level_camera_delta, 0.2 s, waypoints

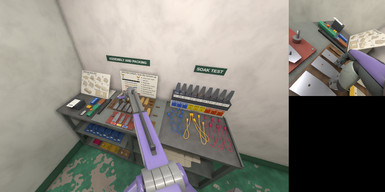R -246 764 821, -4 100 1, -95 -4 31, 45, tips 15 17 122, 24 77 123, 6 78 123, -9 32 78, -18 32 70. Base. Camera 1616, 0 62 78, 100 0 0

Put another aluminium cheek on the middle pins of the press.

R503510509500500500501t500500500i500500500m500499500r500500500l500501501 B500500500
